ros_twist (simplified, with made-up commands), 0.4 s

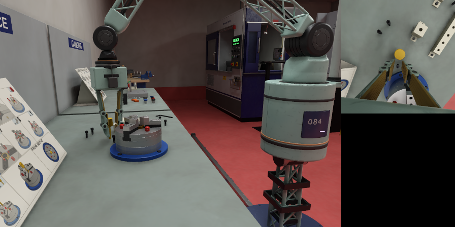R 88 -849 51, 0 0 -100, -34 94 0, 29. Camera 977 -755 307, -96 15 -22, 15 99 -1

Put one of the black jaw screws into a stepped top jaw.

twist: {linear: {x: -0.001, y: 0.002, z: -0.007}, angular: {x: 0.00, y: 0.00, z: 0.00}}
gripper: {position: 0.000}
